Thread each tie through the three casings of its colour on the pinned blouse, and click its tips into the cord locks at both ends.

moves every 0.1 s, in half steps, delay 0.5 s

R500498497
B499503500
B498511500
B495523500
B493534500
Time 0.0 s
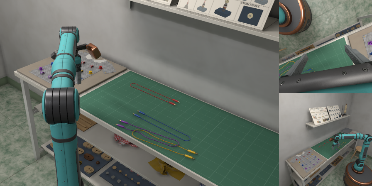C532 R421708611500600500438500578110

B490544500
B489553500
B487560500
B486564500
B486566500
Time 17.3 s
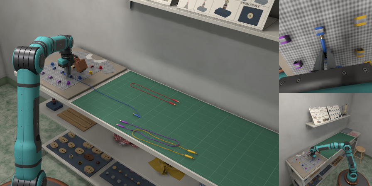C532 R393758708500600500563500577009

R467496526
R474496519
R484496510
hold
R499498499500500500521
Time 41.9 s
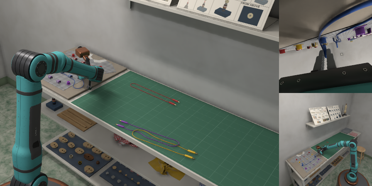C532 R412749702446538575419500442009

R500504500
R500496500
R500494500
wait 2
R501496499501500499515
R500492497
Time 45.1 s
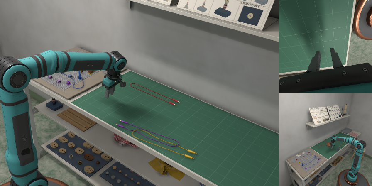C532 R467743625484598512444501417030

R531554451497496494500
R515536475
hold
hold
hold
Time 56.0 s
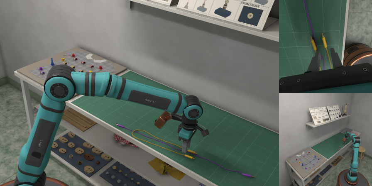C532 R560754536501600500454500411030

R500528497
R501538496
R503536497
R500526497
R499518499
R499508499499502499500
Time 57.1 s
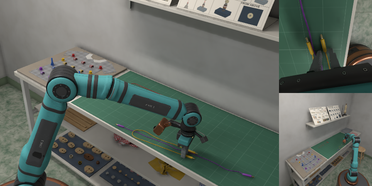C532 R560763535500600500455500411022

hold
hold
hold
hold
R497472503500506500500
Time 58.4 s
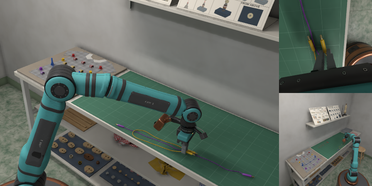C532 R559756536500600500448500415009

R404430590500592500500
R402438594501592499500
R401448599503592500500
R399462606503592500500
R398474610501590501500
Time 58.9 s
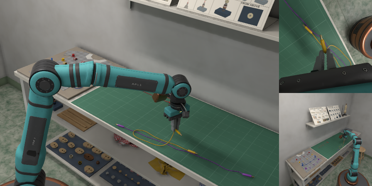C532 R545734550500600500411500454009

R398486613500588500500
R399492614500586500500
R400494616501586499500
R399496614503586500500
R399496614503586500500
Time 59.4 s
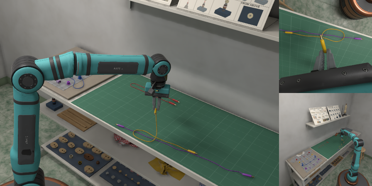C532 R523721571500600500403500524009

R399496614501586501500
R400496616501584501500
R403500616501582501500
R406506619501574501500
R410512620500568500500
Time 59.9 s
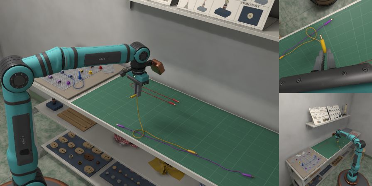C532 R501719597500600499440501580009

R414520624500558500500
R418526626501550501500
R424532626501540501500
R430538626501532501500
R433542626501524501500
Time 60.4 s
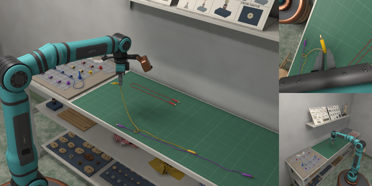C532 R479719623500600500501500600009

R434546628501522501500
R435548629501520501500
R438548629501520501500
R437548628501518501500
R438548626501518501500
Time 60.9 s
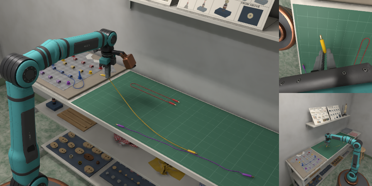C532 R460726652501600499538500592009

R437550625503518500500
R437552619503516500500
R434554605501514501500
R435554591501510501500
R442550567
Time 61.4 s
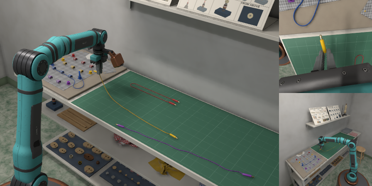C532 R445737681500600499553501585009

R454540544
R471524522
hold
R497500500500500500500
hold
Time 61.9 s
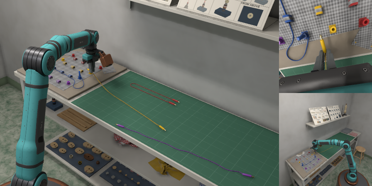C532 R430749706500600499563500578009

hold
hold
hold
R503496494
hold
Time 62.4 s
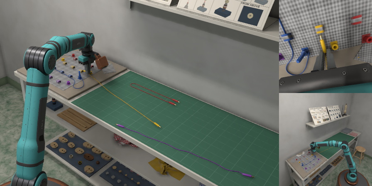C532 R424755713500600500563500577009

hold
hold
hold
R499508499500502500500
R499516499
R496518501
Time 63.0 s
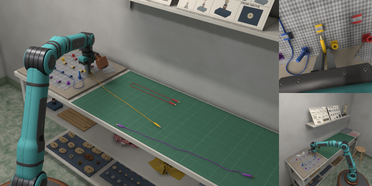C532 R425755712500600500563500577009

R493510504
R481504512
R471500522
R461498529
R463496530
R470498523
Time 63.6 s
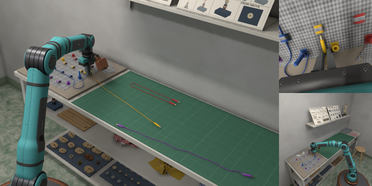C532 R424758713500600500564500577009

R479496515
R489496505
R494496500500502500521
hold
hold
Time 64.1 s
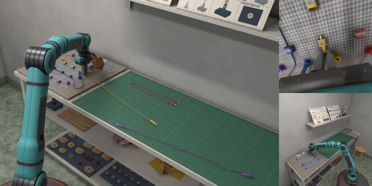C532 R417758718500600499564500577009

hold
R499496499
R484496510501498501500
R468496525
R458498532500496500500
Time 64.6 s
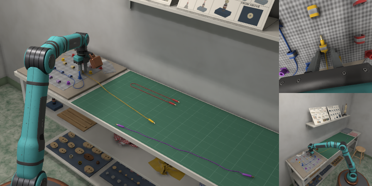C532 R415758720500600499565500576030

R460498530
R473498518
hold
R497494500
hold
hold
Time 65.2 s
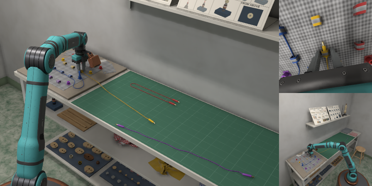C532 R411758724500600500564500577030

R500498497501500499470
hold
R500496497
hold
R496496501
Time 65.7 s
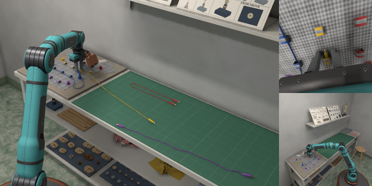C532 R408758726500600499563501578030

R481496512
R464496526
R457498533
R463498530
R477498517
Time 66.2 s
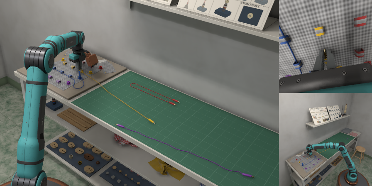C532 R408758726501600500563500578009

R489496505501500501510
R496496499501500501508
hold
hold
R504496496
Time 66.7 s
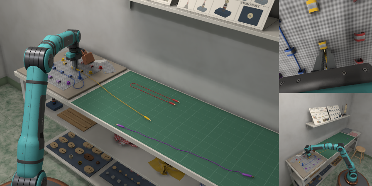C532 R400758732501600500563500578009

R519496482
R536496468
R542496463
R537496467
R524498479
hold
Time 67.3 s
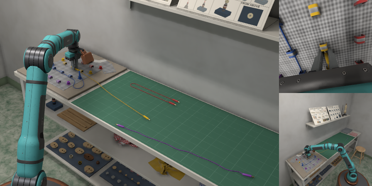C532 R400758733500600500563500578017

R501496496
hold
R500496497500500500483
hold
hold
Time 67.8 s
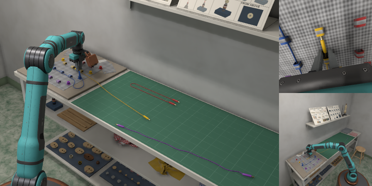C532 R408759726500600500563500578017

hold
R491496503
R480496514
R467496523
R463498528
R467498523
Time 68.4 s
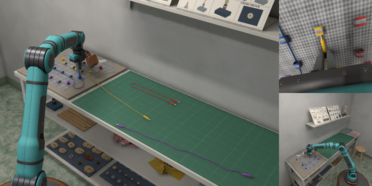C532 R408758726500600500563500578009

R476496518
R484496510
hold
R499496499500500500521
hold
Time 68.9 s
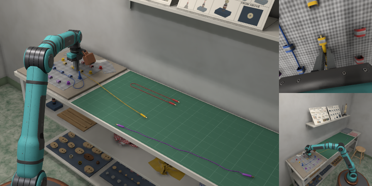C532 R402758731500600500563500578009

hold
hold
R491498506
R474498519
R460498530
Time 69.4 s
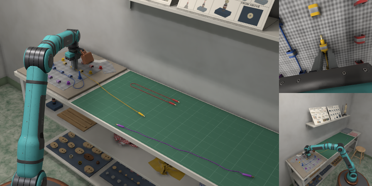C532 R400758733500600500563500578025

R457498533
R466496525
hold
R494496503
hold
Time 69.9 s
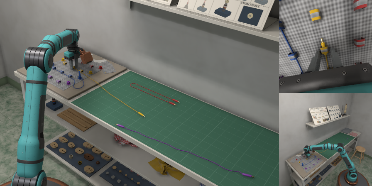C532 R397758735500600500563500578030

hold
hold
R500496497500500500470
hold
hold
hold
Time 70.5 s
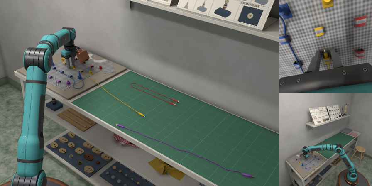C532 R392758739500600500563500578030

R489498505
R471496519
R458498532
R457498533
R468496525
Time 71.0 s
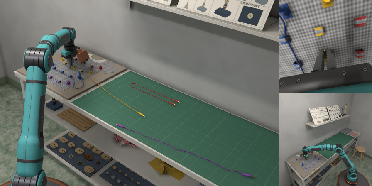C532 R392758739500600500563500578009

R483496511
R494496503501500501510
R500496497501500501508
R500496497
hold
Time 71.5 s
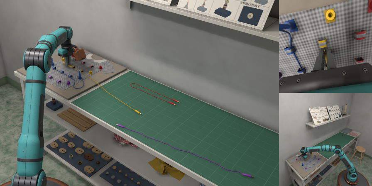C532 R385758745500600499563500578009

hold
hold
R509496489
R527496474
R540496464
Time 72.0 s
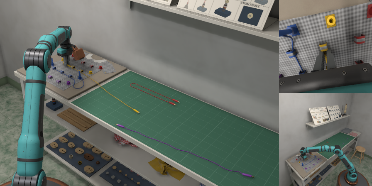C532 R384758746500600500563500578015

R543496464
R532498472
hold
hold
hold
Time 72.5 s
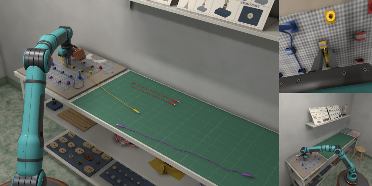C532 R387758743500600500563500578017

R500496497500500500483
R500496497
hold
hold
R493496504
R480496514
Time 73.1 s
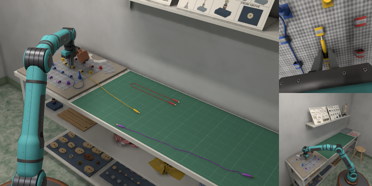C532 R392759739500600500563500578017

R468496522
R463498528
R466496525
R474496519
R484496510
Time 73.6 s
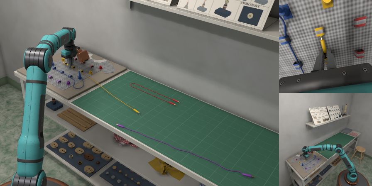C532 R391758740500600500563500578009

R494496503
R499496499501500499521
hold
hold
hold
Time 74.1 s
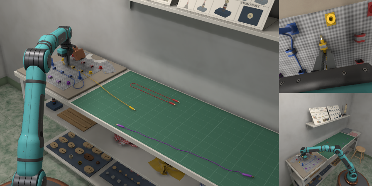C532 R384758745500600500563500578009

R490496504
R474496519
R461498529
R457498533
R466498525
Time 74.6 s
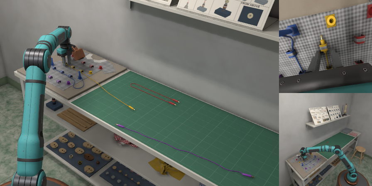C532 R384758746500600500563500578030

hold
R494496503
hold
hold
hold
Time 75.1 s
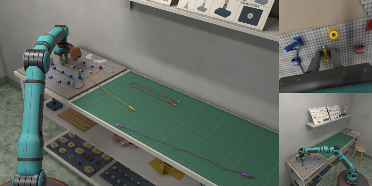C532 R377759751500600500563500578030

R500496497500500500470
hold
hold
hold
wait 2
R490498504
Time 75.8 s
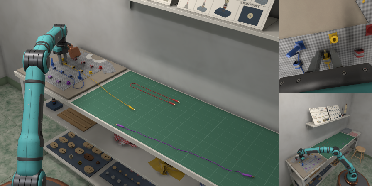C532 R376758752500600500563500578017

R474498517
R463498528
R460496530
R471496522
hold
R496496501501502501510
R499496499501500501508
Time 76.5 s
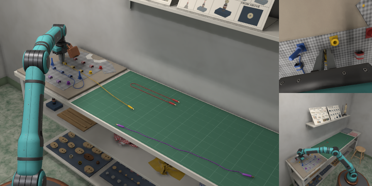C532 R373758754500600500563500578009

hold
R500496497500500500500
R503496494506500506500
R509494489515500519500
R517490483525500529500
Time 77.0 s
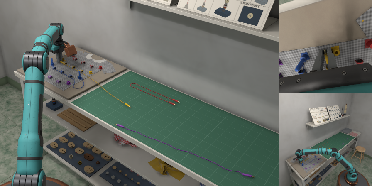C532 R369758758500600500564500577019

R522488479528500534500
R519490482529500536500
R514492486529500536500
R510496490525502529500
R506500494515502516500
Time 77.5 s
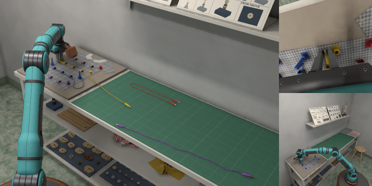C532 R370758757493600505563500578017

R501502496
R500502497501500501500
hold
hold
hold
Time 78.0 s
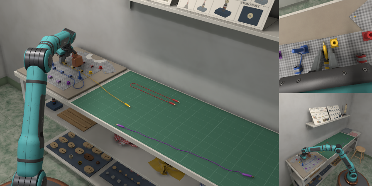C532 R373757755469591526563500577017

R500498497500500500483
hold
hold
hold
hold
hold
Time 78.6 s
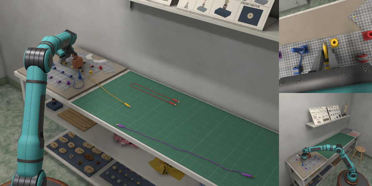C532 R373758754467590527564500577017

R501484499490500490500
R504468501482498478500
R506452506472494463500
R508448509467488454500
R508456511463480447500
R510468513461474446500
R505476514463472441500
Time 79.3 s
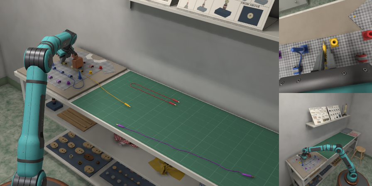C532 R373758754468591526564500577009

R504478513466470441500
R500478514469470439500
R500480514473470437500
R497482514476470434500
R496484513477470433500
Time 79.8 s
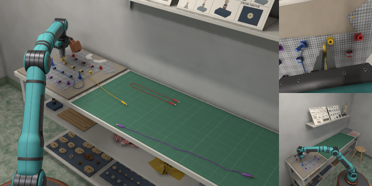C532 R375749757501600500554500584009

R494486511480470433500
R493490510483470433500
R493490507488470439500
R491492506493474446500
R494502503495482463500
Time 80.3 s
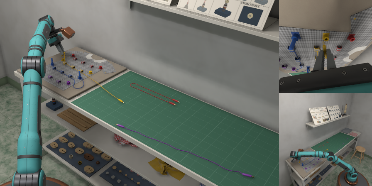C532 R376745761548586483534500594009

R497512500498492480500
R500512497
R500506497
hold
hold
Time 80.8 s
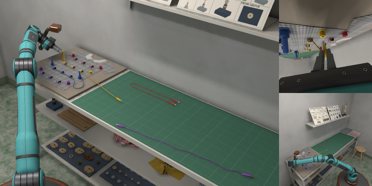C532 R374743763586551490512500599009

hold
R499500499
R497506497
R497512497
R500516497
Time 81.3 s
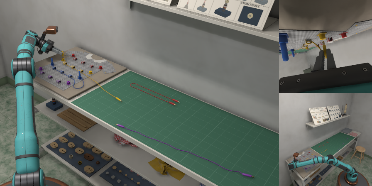C532 R374745764590543493508500600009

R500518497
R500520497
R500522497
R501526499
R501526499
hold
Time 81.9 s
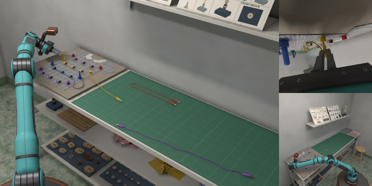C532 R374748764590543493508500600009

hold
R500506497
R500496497
R500494497
hold
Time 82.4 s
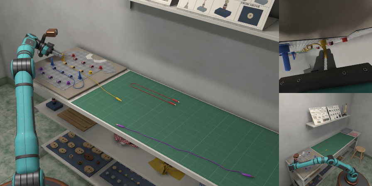C532 R374750764591541493508500600009

hold
R500494497501498499515
R499492499501498501500
R490474498501500507500
R483454497503500517506
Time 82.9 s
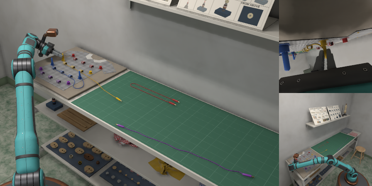C532 R374750764590543492508501600009

R493438493504498535500
R512436486505492551500
R536452468502480551500
R549472447499466542500
R556488429498454535500
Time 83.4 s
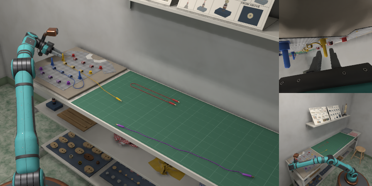C532 R373748764589545493508500600030

R565492418497446534500
R571494409494442534500
R575494405491440534500
R580494404488436534500
R582494401482434534500
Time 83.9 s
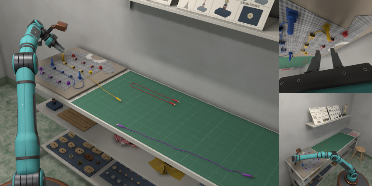C532 R378738758570572504493501600030

R587492397478432532500
R590492394474430531500
R594494393470428526500
R597494390467426523500
R598496389463424519500
